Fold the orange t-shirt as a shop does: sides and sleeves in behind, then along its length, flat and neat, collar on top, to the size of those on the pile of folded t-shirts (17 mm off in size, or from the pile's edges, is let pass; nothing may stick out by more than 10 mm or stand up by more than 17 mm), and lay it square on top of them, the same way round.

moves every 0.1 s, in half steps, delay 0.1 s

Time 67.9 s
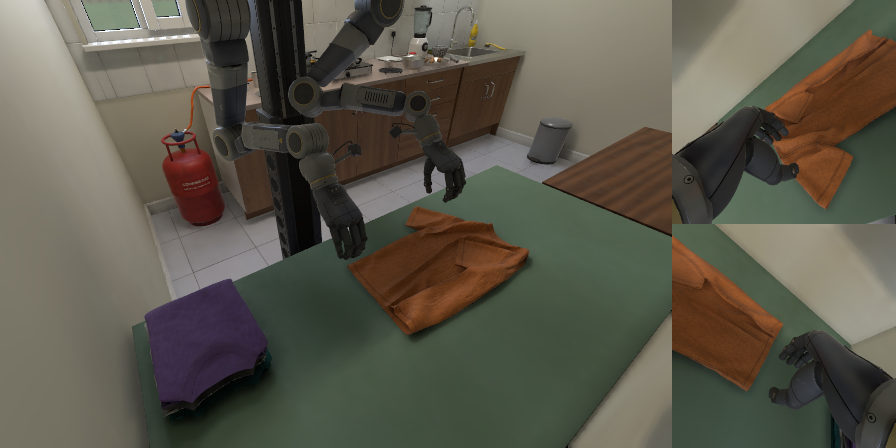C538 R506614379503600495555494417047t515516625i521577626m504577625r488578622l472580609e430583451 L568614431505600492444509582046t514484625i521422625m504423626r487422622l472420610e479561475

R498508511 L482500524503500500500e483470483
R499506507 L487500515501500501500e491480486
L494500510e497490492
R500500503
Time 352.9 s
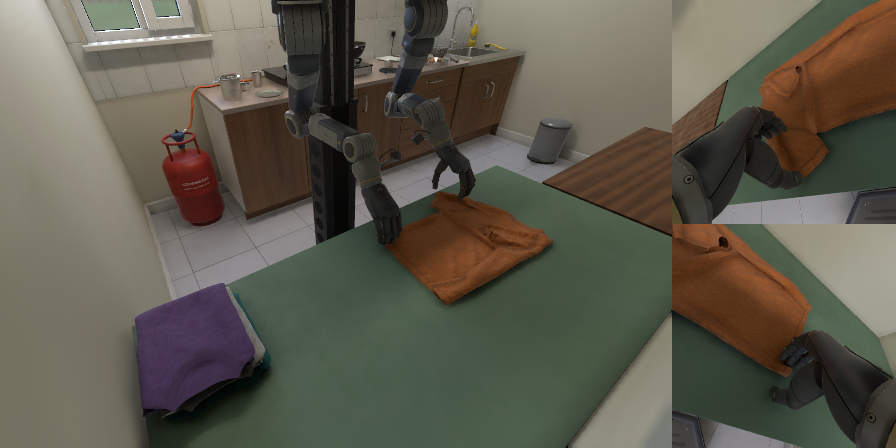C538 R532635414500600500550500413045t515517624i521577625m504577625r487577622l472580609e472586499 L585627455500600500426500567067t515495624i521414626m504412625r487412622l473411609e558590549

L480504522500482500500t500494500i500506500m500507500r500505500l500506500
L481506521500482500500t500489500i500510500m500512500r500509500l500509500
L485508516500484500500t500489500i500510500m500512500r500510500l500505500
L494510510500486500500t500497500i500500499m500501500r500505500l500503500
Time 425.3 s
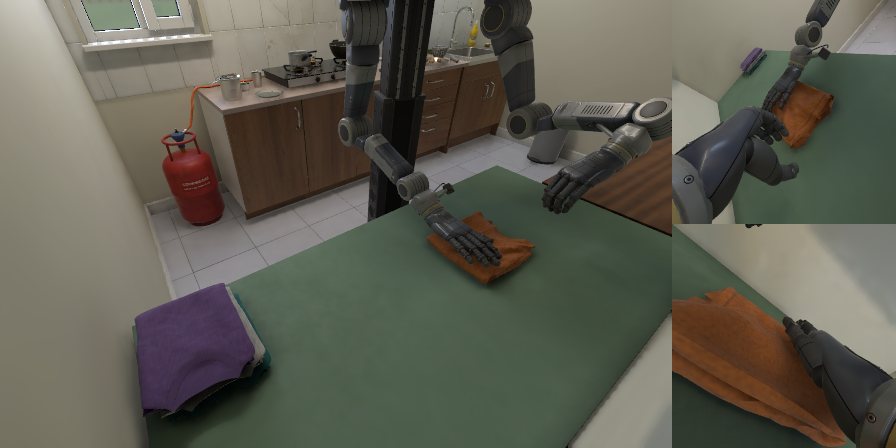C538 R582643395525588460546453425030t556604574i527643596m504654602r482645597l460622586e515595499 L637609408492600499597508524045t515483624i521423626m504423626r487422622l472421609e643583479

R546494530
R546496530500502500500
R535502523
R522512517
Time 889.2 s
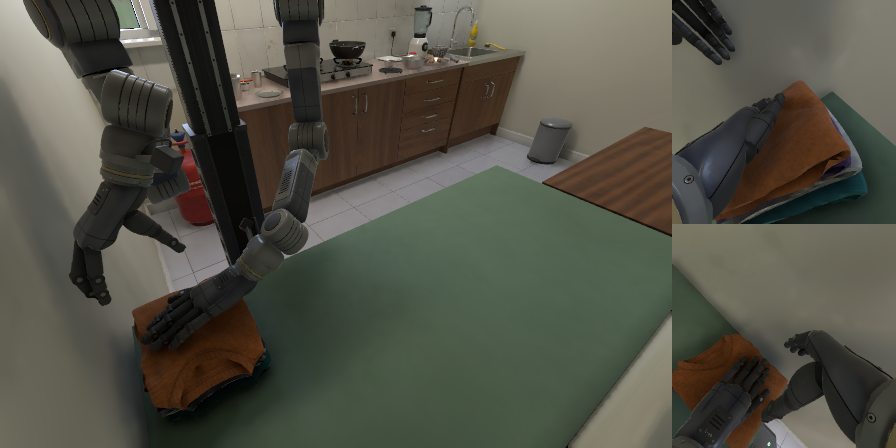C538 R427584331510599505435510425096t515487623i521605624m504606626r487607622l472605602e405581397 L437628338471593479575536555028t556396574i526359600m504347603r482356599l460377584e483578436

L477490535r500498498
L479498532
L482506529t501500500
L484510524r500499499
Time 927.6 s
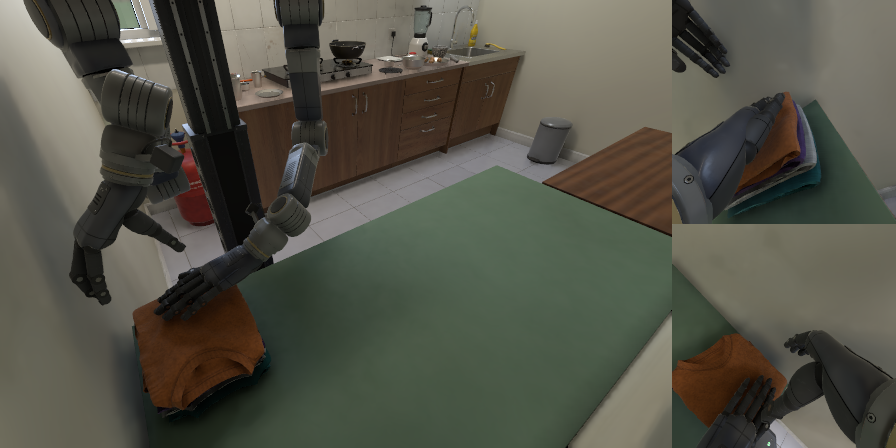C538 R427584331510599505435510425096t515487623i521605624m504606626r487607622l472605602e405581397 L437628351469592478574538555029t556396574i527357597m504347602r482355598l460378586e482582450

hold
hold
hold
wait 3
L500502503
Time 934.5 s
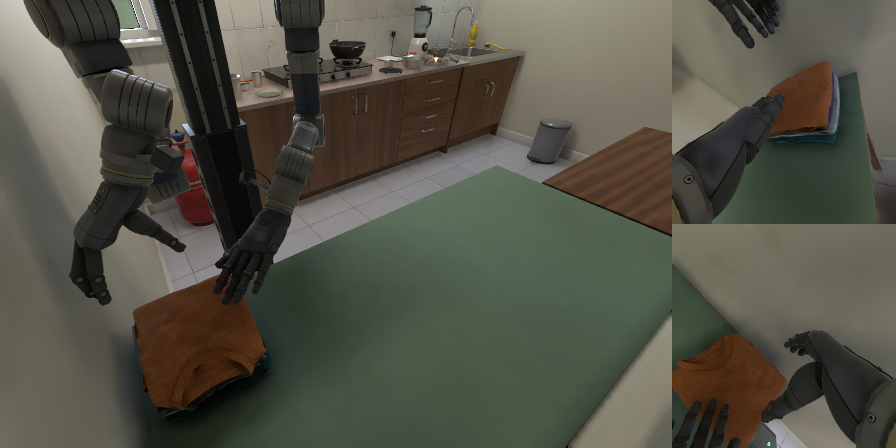C538 R427584331510599505435510425096t515487623i521605624m504606626r487607622l472605602e405581397 L459617360491598482538520590027t555396575i527357597m504352608r482355597l460377585e480583468

L524478518510476498500
L524478518510474498500
L524476518511474496500
L521476519511474496500
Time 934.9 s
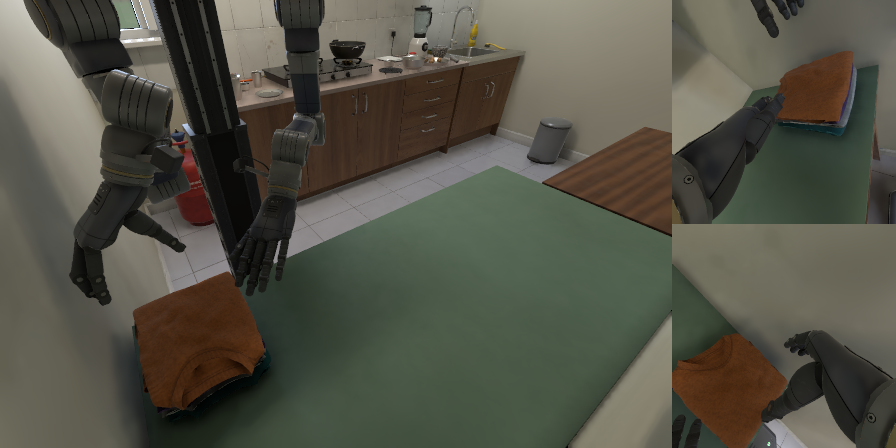C538 R427584331510599505435510425096t515487623i521605624m504606626r487607622l472605602e405581397 L465612364496599489520512597027t555396575i527357597m504350606r482355597l460377585e480582470

L522476517510476495500
L522478517510476495500
L519480514510476498500
L515480513508480499500
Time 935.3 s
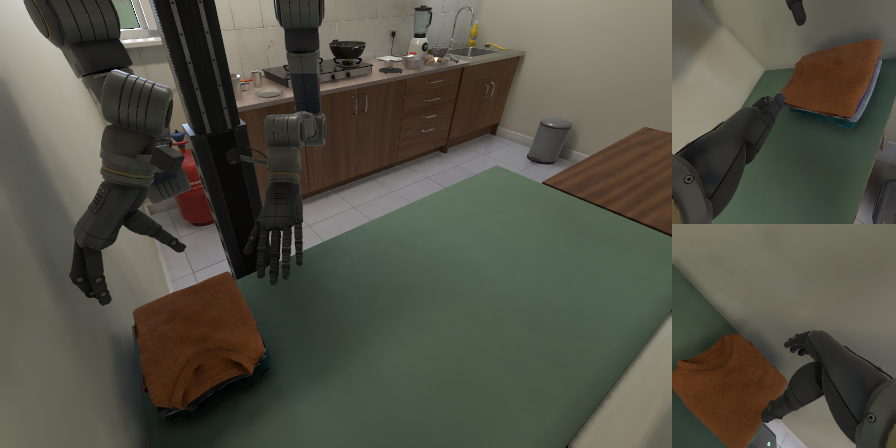C538 R427584331510599505435510425096t515487623i521605624m504606626r487607622l472605602e405581397 L471607368500600496501504600027t555396575i527357597m504350606r482355597l460377585e480582469

L512484511507486498500
L507490507504490498500
L503494505501494499500
L500496503501498499500
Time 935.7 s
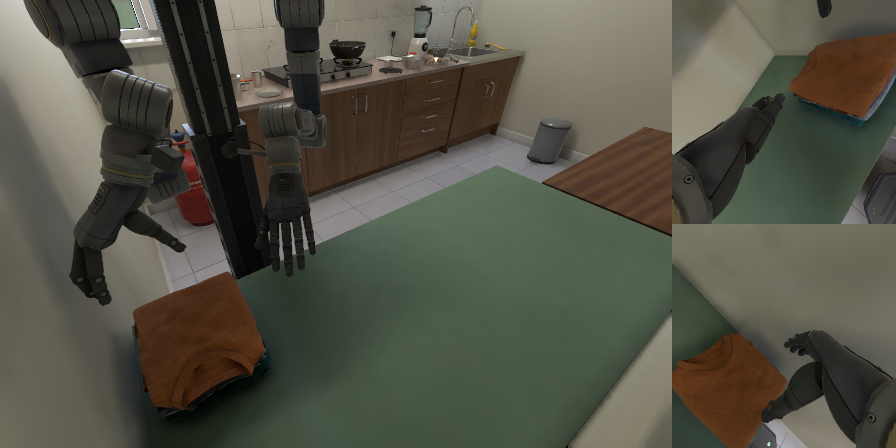C538 R427584331510599505435510425096t515487623i521605624m504606626r487607622l472605602e405581397 L474604370501600501488499599027t555396575i527357597m504350606r482355597l460377585e481583466

hold
L499500501
hold
hold
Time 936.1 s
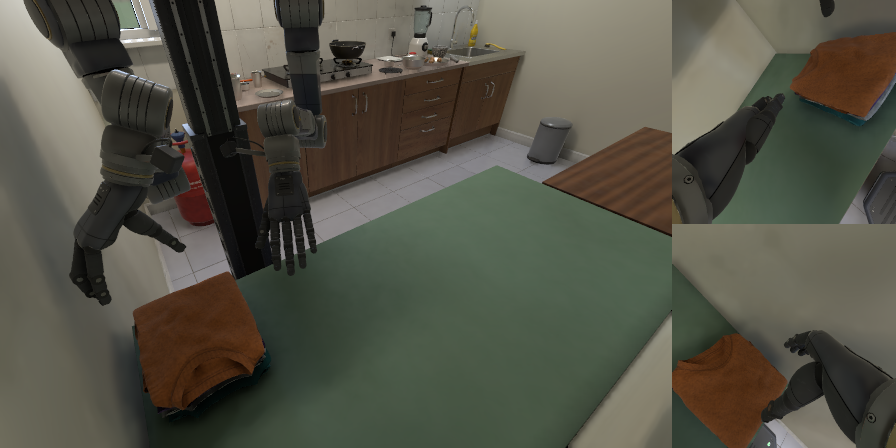C538 R427584331510599505435510425096t515487623i521605624m504606626r487607622l472605602e405581397 L474603370502600502487498599027t555396575i527357597m504350606r482355597l460377585e481583466

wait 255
R499500504500496500500 L502498504
R499500507499492501500 L503494508
R498502511500488503500 L507490514499498501500
R497502516500484503500 L510488516499496501500
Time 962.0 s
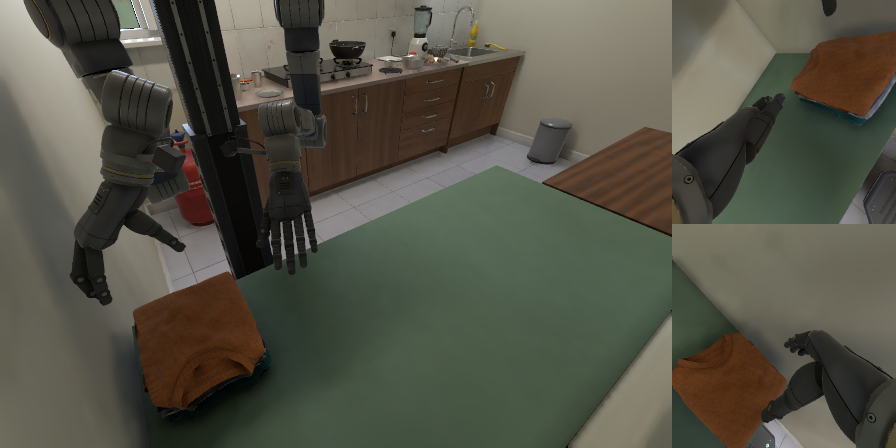C538 R427584332509599505437510423096t515487623i521605624m504606626r487607622l472605602e404581398 L474603371502600502488498599027t555396575i527357597m504350606r482355597l460377585e481583466

R496504520500480503500 L510488519500496500500
R496504520499476504500 L510486522500496500500
R496504520500474506500 L511486523499496501500
R493504520502474504500 L511486523499496501500
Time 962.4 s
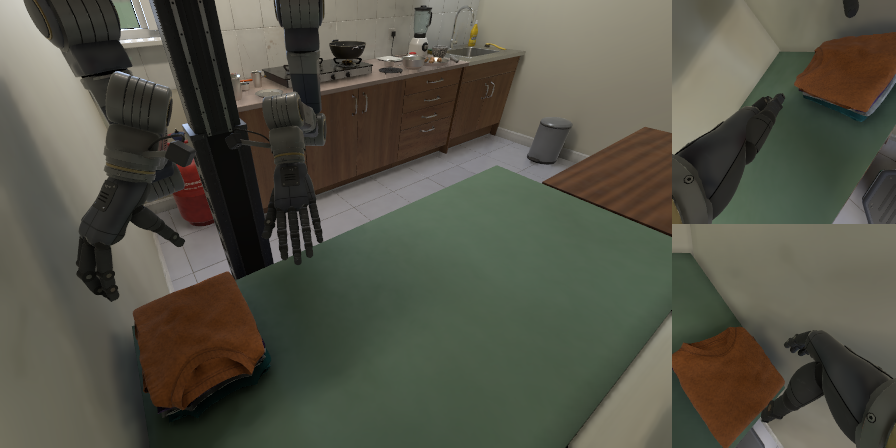C538 R426585335505600506449508414096t515487623i521605624m504606626r487607622l472605602e399582402 L476600374501600501485499599027t555396575i527357597m504350606r482355597l460377585e480582469

R491504519500474503500 L510486522499496501500
R490504520499474504500 L509486524499496501500
R490504520500474506500 L509488524500496500500
R488502519500474503500 L507488522500496500500
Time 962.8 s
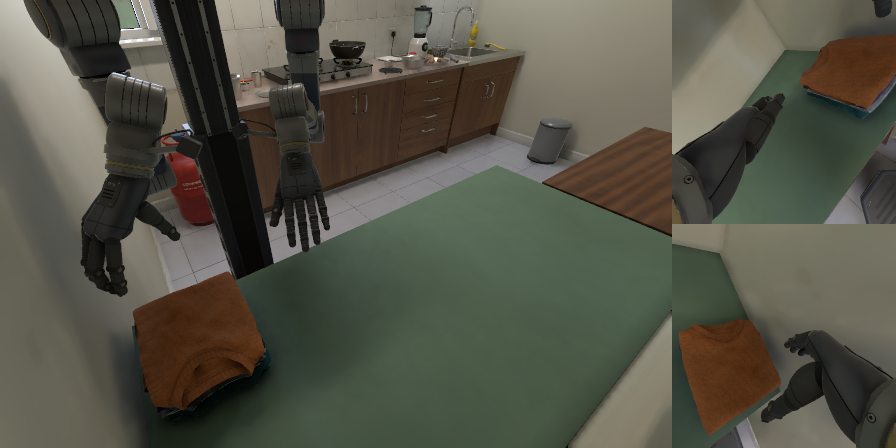C538 R424586339500600507467507406096t515487623i521605624m504606626r487607622l472605602e392583406 L479597379500600500482500598027t555396575i527357597m504350606r482355597l460377585e480582474

R488502519500474503500 L506488521500494500500
R488502519500476503500 L506488521500494500500
R486502519499476501500 L504488522500496500500
R484504518499474501500 L504490522500496500500
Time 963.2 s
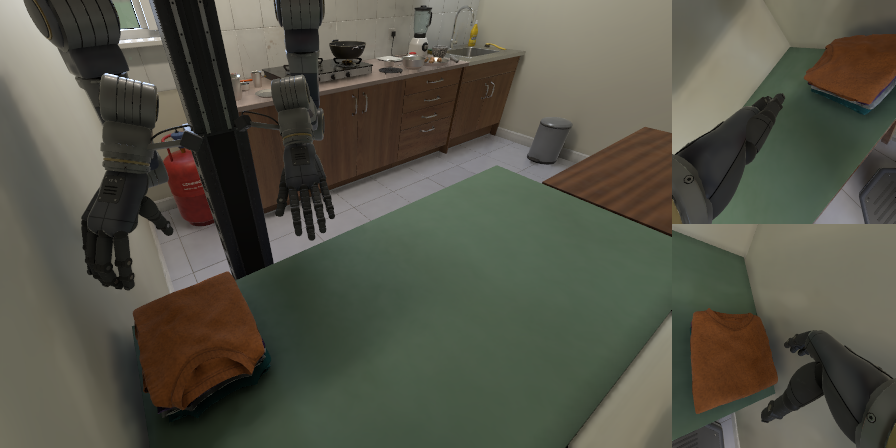C538 R422587343496600507486507401096t515487623i521605624m504606626r487607622l472605602e386582411 L480595383500600500478500597027t555396575i527357597m504350606r482355597l460377585e479581477

R486502519501474501500 L501490523500494500500
R486502519501474501500 L501490523500494500500
R485502516499478501500 L501492520500496500500
R487500515499482501500 L501494517
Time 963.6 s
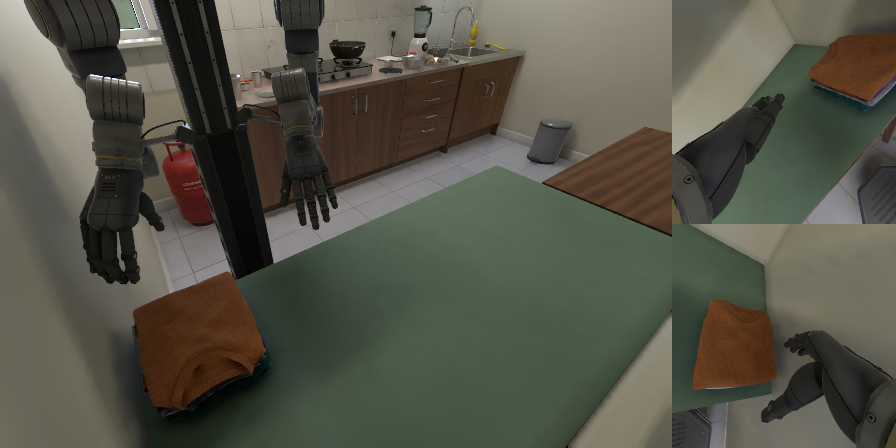C538 R418588347494600507506507400096t515487623i521605624m504606626r487607622l472605602e378580418 L481592388499600500474500597027t555396575i527357597m504350606r482355597l460377585e478580481

R491500510500486500500 L499494513501498499500
R493500507500492500500 L501496508
R496500504500496500500
hold
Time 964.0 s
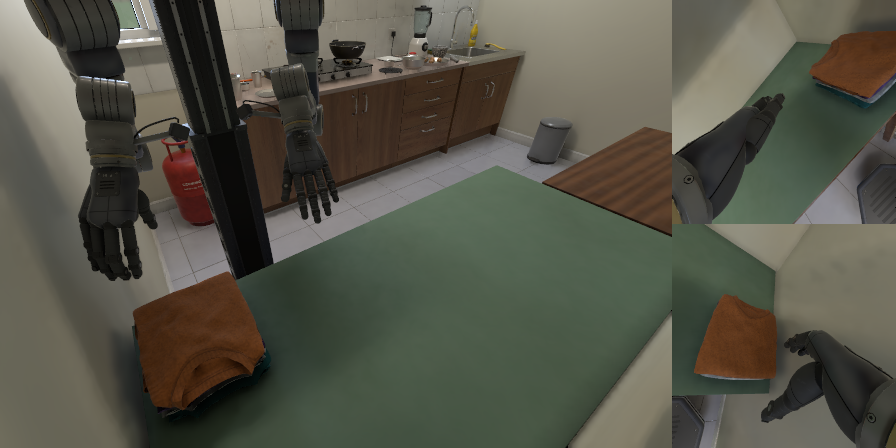C538 R416588349492600505517507402096t515487623i521605624m504606626r487607622l472605602e374578422 L481591391500600500472500596027t555396575i527357597m504350606r482355597l460377585e478580483

hold
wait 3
Lt503501500i500501501l500499498
Lt518516509i498508509m500502501r501502502
Lt522544528i497517516m500516511r502510510l501501501
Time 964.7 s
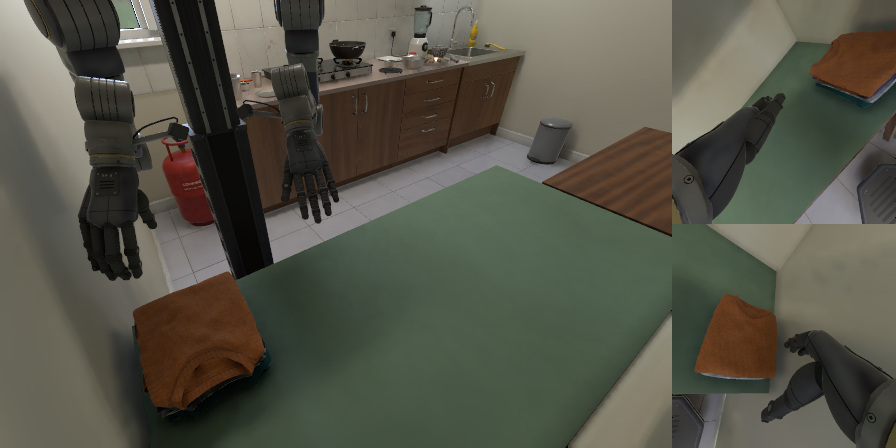C538 R416588349492600505518507402096t515487623i521605624m504606626r487607622l472605602e374578422 L482591391500600500472500596028t558397575i527358598m504350607r482355597l460377586e478580483

Lt502573543i495531523m500530516r503518515l505507508
Lt460588541i496524516m500533514r504525517l509513512
Lt441574521i498518509m500526506r503527514l509514512
Lt454541505i499510504r502517508
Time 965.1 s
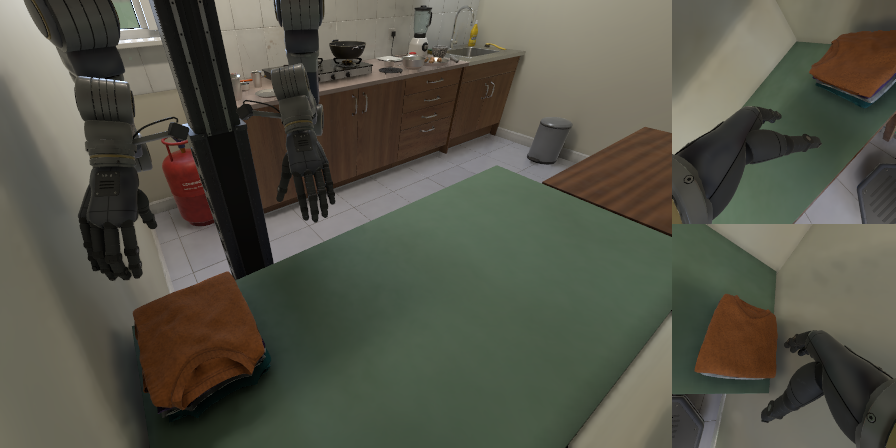C538 R416588349492600505518507402096t515487623i521605624m504606626r487607622l472605602e374578422 L482591391500600500472500596081t551482624i522388621m504384625r486379616l468388597e478580483

Lt478519497r501510504l503505504
Lt492507498
hold
hold
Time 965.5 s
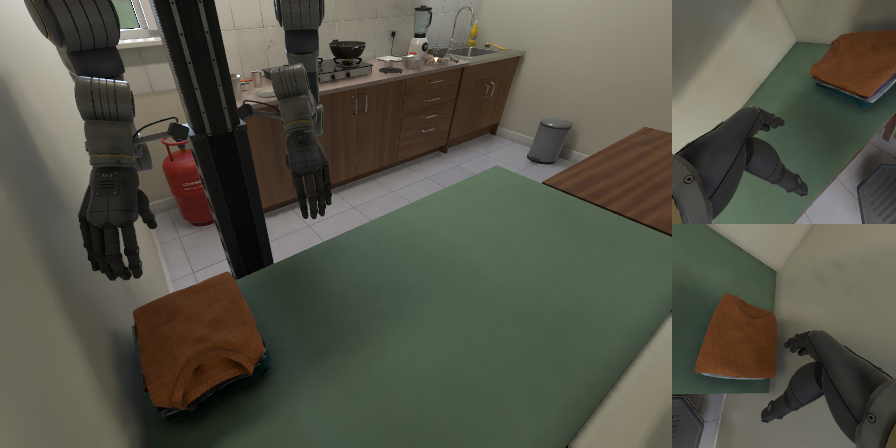C538 R416588349492600505518507402096t515487623i521605624m504606626r487607622l472605602e374578422 L482591391500600500472500596096t516511623i521398626m504394625r488393622l472396602e478580483

hold
hold
hold
hold
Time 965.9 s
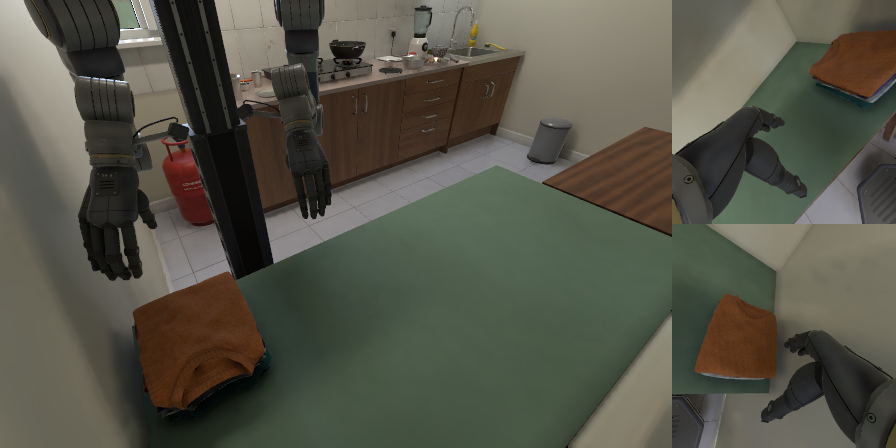C538 R416588349492600505518507402096t515487623i521605624m504606626r487607622l472605602e374578422 L482591391500600500472500596096t515512623i521399626m504394625r488393622l472396602e478580483

hold
hold
hold
hold
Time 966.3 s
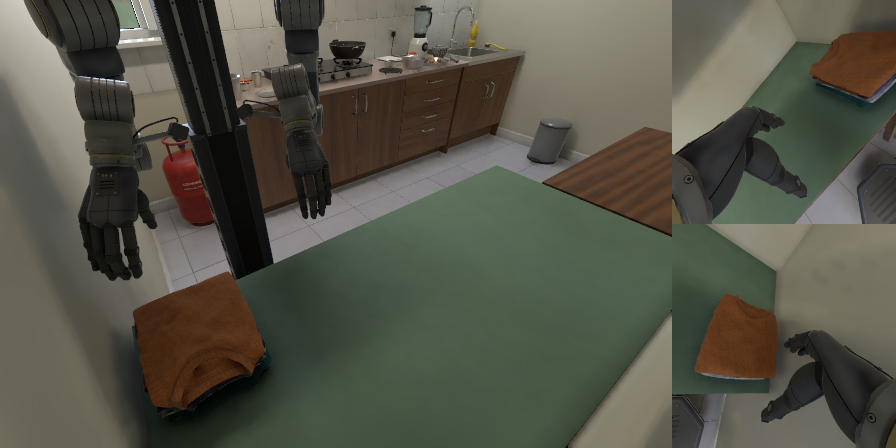C538 R416588349492600505518507402096t515487623i521605624m504606626r487607622l472605602e374578422 L482591391500600500472500596096t515512623i521399626m504394625r488393622l472396602e478580483

done
